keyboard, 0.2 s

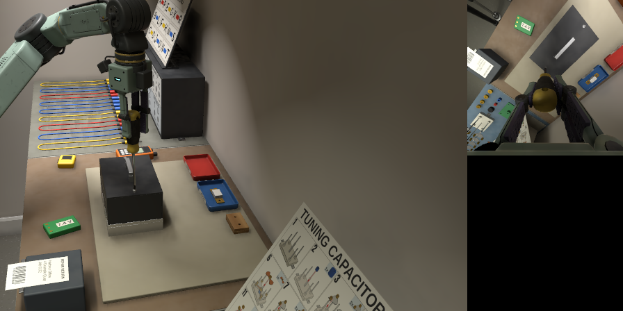R -193 457 1015, 2 100 -2, 49 0 87, 31. Base. Camera 750, 3 45 89, 100 -7 0

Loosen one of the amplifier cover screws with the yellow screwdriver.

> q25 x9
